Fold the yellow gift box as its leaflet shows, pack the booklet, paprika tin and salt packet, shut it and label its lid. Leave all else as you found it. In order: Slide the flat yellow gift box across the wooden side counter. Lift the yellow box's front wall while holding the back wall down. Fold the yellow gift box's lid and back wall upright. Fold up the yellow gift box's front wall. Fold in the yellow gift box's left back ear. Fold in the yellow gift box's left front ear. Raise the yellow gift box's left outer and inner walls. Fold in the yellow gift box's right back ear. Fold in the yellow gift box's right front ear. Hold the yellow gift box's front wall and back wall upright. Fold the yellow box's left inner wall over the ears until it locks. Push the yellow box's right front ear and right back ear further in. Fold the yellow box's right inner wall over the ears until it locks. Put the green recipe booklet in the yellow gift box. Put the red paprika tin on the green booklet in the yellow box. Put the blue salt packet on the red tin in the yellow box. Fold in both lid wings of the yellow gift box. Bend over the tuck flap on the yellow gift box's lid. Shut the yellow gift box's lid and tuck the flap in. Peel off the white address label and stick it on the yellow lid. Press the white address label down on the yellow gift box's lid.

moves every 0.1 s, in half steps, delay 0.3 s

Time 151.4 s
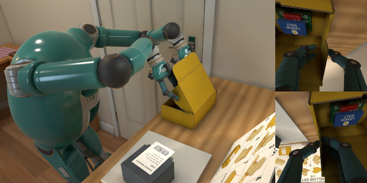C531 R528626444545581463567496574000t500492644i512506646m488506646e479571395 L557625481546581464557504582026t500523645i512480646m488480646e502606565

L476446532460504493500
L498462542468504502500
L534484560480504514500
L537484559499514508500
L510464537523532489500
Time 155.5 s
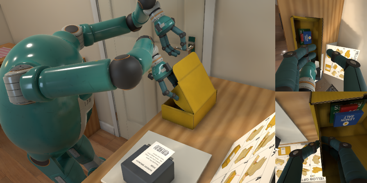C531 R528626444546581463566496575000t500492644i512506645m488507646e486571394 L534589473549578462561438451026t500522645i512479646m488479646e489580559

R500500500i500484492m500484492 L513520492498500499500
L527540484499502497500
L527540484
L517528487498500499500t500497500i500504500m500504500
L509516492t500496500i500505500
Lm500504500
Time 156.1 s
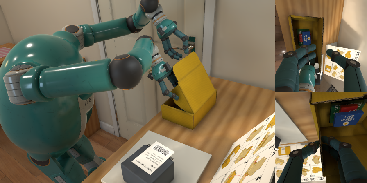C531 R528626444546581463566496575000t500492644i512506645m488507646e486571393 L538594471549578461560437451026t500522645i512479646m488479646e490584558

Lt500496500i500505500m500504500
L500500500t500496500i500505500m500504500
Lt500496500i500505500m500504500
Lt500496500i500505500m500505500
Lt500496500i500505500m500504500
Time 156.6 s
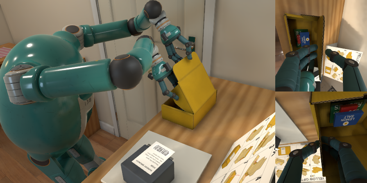C531 R528626444546581463566496575000t500492644i512506645m488507646e486571393 L540597470549577460560437452016t500518645i512485646m488484646e490585557

Lt500496500i500505500m500505500
Lt500496500i500505500m500505500
Lt500496500i500505500m500505500
Rt500521489m500483491 Lt500496500i500501500m500505500
Lt500496499i500504498m500503499
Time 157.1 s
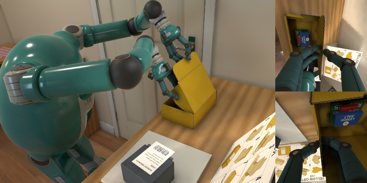C531 R528626444546581463566496575000t500492644i512506645m488507646e486571393 L540597470549577460560437452004t500512645i512492647m488490646e490585557

Lt500488493i500511494m500509495
Lt500480488i500518490m500515491
Lt500478487i500519490m500516491
Lm500516492
Li500518491
Rt500516492i500488494m500487493
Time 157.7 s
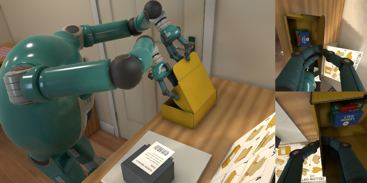C531 R528626444546581463566496575000t500492644i512506645m488507647e486571393 L540597470549578460561437452000t500509644i512494646m488494646e490586557

Rt500505498i500496498m500495498
Rt500499500i500501500m500501500
Rt500498500i500502500m500502500
Rt500497500i500503500m500503500
Rt500496500i500504500m500504500 L500500500
Rt500488500i500512501m500512500
Rt500487500i500511501
Rt500490500i500509501
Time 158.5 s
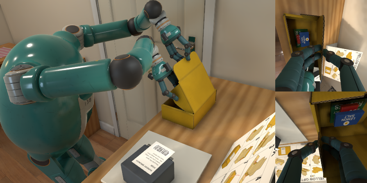C531 R528626444546581463566496575005t500488645i512509646m488510647e486571393 L540597470549577460561437452000t500509644i512494646m488494646e490585557

Rt500497500
Rt500501500i500502500
hold
R497496501501500498500i500501500
R485476507501498484500e494466500
R470454513502498469500e487432506
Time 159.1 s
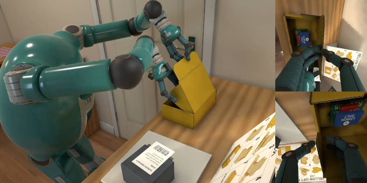C531 R528626444546581463566496575027t500477645i512520647m488521647e486571394 L540597470549577460561437452000t500509644i512494646m488494645e490585557

R463442515502498463500e482418515
R463448509504500463500e481424517
R461470484510500476500e482452483
R458494456516498491500e482484441 L497502501
R458500443520498496500 L486514510499500497500
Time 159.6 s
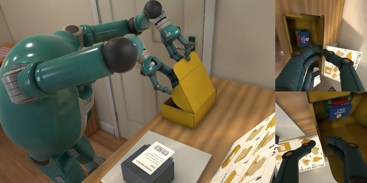C531 R521614447567566466561477575026t500478645i512521647m488521647e483555396 L540597470549577460561437452000t500509644i512494646m488495645e490585557

R463506441522498503500 L469532521498500495500
R499522436528498524500 L462542529496500494500
R539538429535496546500 L465548528494502494500
R566546425539492553500 L469548523494500494500
R576546433539490552500 L471552522494500492500
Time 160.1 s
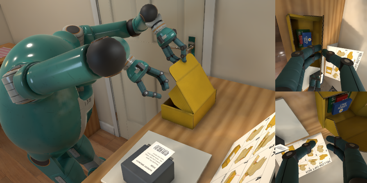C531 R513615433566573481561463570026t500478645i512521647m488521647e475555372 L534602474552575459558434453000t500508644i512494646m488494646e486590564

R586542447539484545500 L474556521494502492500
R593540462537476534500 L476558519492500491500
R594542486531466521500 L480558516492500491500
R591544512524458510500 L483560513492500493500
R584544537516450497500 L483562511494500494500
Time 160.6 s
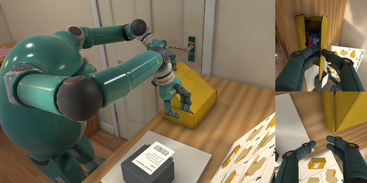C531 R532628418527594519567468567026t500478645i512521647m488521647e466568354 L527615480558567454552426458000t500508643i512494646m488494646e477600576

R578542556511446487500 L486558510494502492500e461548521
R572536567508456484500 L492536506496502494500t500481490i500520490m500517491
R568530574505468487500
R562522578503482492500
R551516579
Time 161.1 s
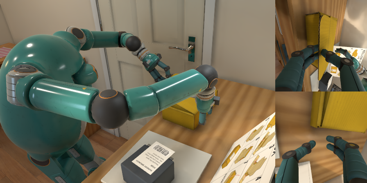C531 R555640429514589542534455583026t500478645i512521647m488521647e480585371 L523629483562560450547420462000t500507643i512493647m488493646e467610583

R524508559
R499502534
R494500511 L500502500
hold
Lt500482491i500521489m500518490
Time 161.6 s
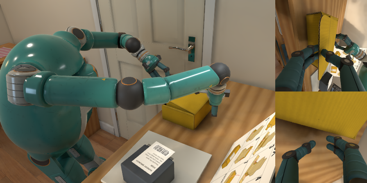C531 R564643446513588545526453585026t500478645i512521647m488521647e487589394 L523629483562560450547420463000t500507643i512493647m488493646e467610583

hold
L501500498499500497500
L506496496493500489500
L513490494485500482500
L516486491482500479500
L517484487484500478500
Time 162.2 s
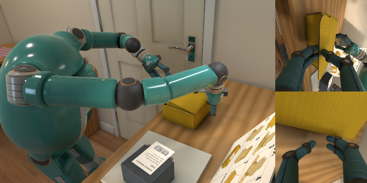C531 R564643446513588545526453585026t500478645i512521647m488521647e487589393 L523629483563558449545419464000t500507643i512493647m488493646e466612583

Ri500503501 L520482484486500480500
L524482481485500482500
Ri500506502 L526486479487500483500
Ri500508502 L531488479490500486500t500480489i500518491m500516492
R490504518i500509502 L533490478491500490500
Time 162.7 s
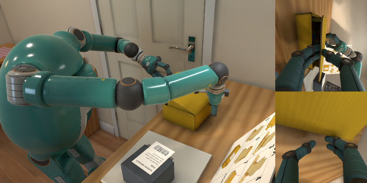C531 R565643444515588544527453584024t500478645i512516645m488521647e487589393 L526623480572538442529407476000t500508644i512494646m488494645e461620583

Ri500510502 L536492476492498491500
Ri500512503 L536494474496498494500
Ri500513503 L534492476496500494500
L530492481496500494500t500482491i500520489m500518491
Ri500513503 L525494483498500495500
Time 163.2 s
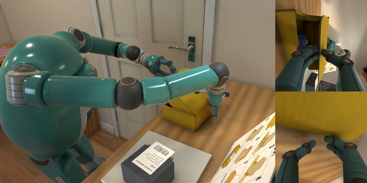C531 R565643444514588545527453584024t500478645i512516645m488521647e487589393 L532618476576524439519403485000t500507643i512493647m488493646e463625578

L519500488
Ri500513502
Ri500513502
hold
Lt500486494i500517492m500515493
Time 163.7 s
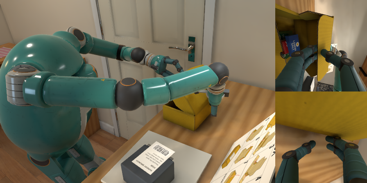C531 R565643444514588544527453584026t500478645i512519646m488521647e487589393 L537615472577518438514402488000t500507643i512492647m488493647e465626575

Ri500512502 L504512499507500511500t500495498i500506498m500505498
L504518501513500517500t500501500i500499500m500499500e521468501
L506520502516500520500t500502500i500498499m500498499e525462500
L505524504517500523500t500503500i500498499m500498499e528460499
R496500511500498500500 L503524503517500523500t500503500i500498498m500498498
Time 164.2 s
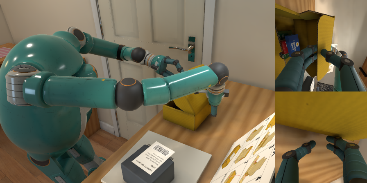C531 R565644445514589544526453584026t500478645i512521646m488521647e487589393 L537616472576522438517402486000t500508643i512491648m488491648e467623575

L503522503516498520500t500513501i500488497m500489498
Ri500509502 L502516501513498513500t500518502i500484497m500485498
Ri500506502 L500510500t500520501i500486498m500486499
Ri500505501 L500508500t500517501i500494500m500494500
Ri500503501 L500508500t500510501i500500501
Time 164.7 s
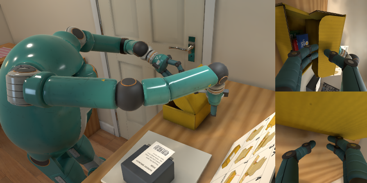C531 R564644445514589544526454585029t500478645i512526647m488521647e487589393 L537621473570542443533409474019t500518644i512482647m488483646e472616575

Ri500501500 L500508500
Ri500501500 L497504503501500503500t500501501
Ri500499500 L488480511507500511500t500498500i500501500
Ri500499499 L479450518513500517500t500495500
Ri500498499 L482432515519500524500t500493500
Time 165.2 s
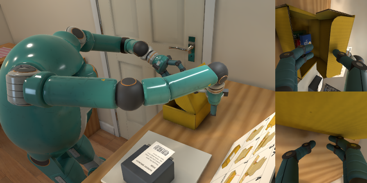C531 R564643445514589544526454585029t500478645i512526648m488521647e487589393 L536622473570543443533410473049t500539646i512473647m488473646e472616575

Ri500497499 L492426510525500532500t500493500
L501422504529500538500t500494500
Ri500497500 L504424499533500541500t500495500
Ri500497499 L512444489535500546500t500495500
L522468480537500547500
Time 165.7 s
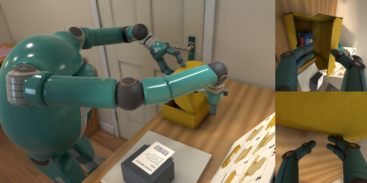C531 R564643446514589544526453585028t500478645i512524647m488521647e487589393 L533607477559566453551425459042t500533646i512474647m488474646e482592571

L527484476535500546500
L530490474534498543500e530436383
L527494477531498538500e514432393
L523494483526498530500e504440402
L524496487523498527500e497452399
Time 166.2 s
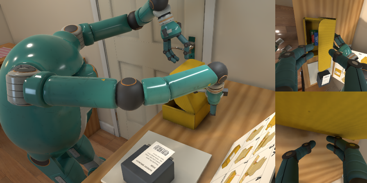C531 R564644446514589544526454585026t500478645i512521646m488521647e487589393 L537597473523595480573469440037t500527646i512474647m488474646e494571543

L518498489516500520500e493466415
hold
L502500501502498501500
hold
hold
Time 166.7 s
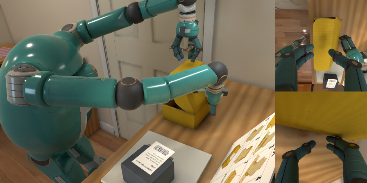C531 R564643446514588545526453585026t500478645i512521646m488521647e487589393 L541596468498600501577502436036t500527646i512474647m488474646e493560521

L504504499492500487500
L505506498483500475500
L502506501478498471500
L500506500477498473500
L498512499479500476500
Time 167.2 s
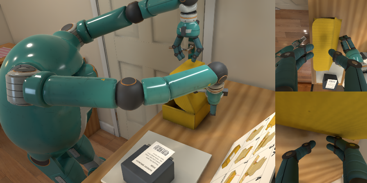C531 R564643446514588545526453585026t500478645i512521646m488521647e487589393 L542597468505600497577494437036t500527646i512474647m488474646e494561528

L496520501484500480500
L492528506489500488500
L489534509
L488538511496500499500
L489540509497500497500
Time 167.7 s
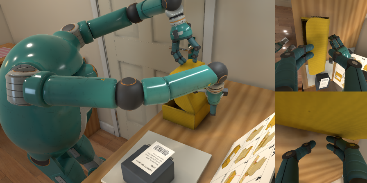C531 R564643446514588545526453585026t500478645i512521646m488521647e487589393 L542600468527594480574466442036t500527646i512474647m488474646e492567545

L491540508498500495500m500500501
L492536506497500497500
L497522503
hold
Ri500501501 L503504499
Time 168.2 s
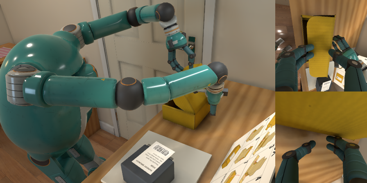C531 R564643446514589544526453585026t500478645i512521646m488521647e487589393 L539610471530592476572461443036t500527646i512474647m488473647e491573552

hold
L503506499t500502500e500494500
L503518497m500502499
L506530494
L510536491t500503501
